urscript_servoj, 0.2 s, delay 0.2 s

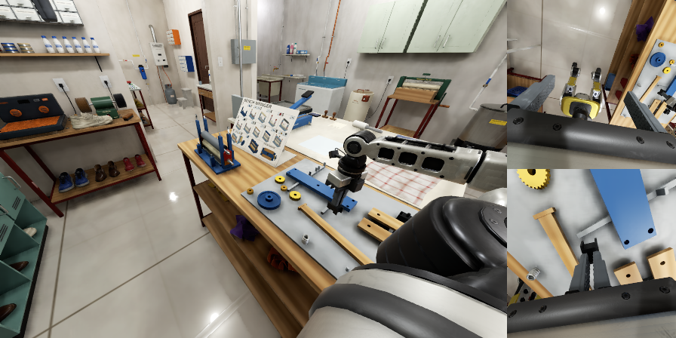R joints 98 113 -106 111 84 -82 14, 238 -530 89, 0 0 -100, -27 -96 0, 8. L joints 151 -5 -127 42 -22 114 -139, 403 15 531, 0 0 -100, 0 -100 0, 110. Torso joints 462. Base. Head -40 34. Camera 108 -57 493, 63 -53 -56, -64 -77 0
servoj([1.7042, 1.9720, -1.8541, 1.9348, 1.4667, -1.4395, 0.2507]) # right
rq_move(237) # right
servoj([2.6287, -0.0957, -2.2200, 0.7292, -0.3813, 1.9862, -2.4256]) # left
rq_move(0) # left
set_torso([0.462])
set_base([0.000, 0.000, 0.0000])
set_head([-0.6978, 0.5997])

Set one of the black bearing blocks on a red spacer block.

servoj([1.7735, 1.9198, -1.6712, 1.9612, 1.5418, -1.6785, 0.4824]) # right
rq_move(242) # right
servoj([2.6284, -0.0955, -2.2201, 0.7303, -0.3815, 1.9850, -2.4254]) # left
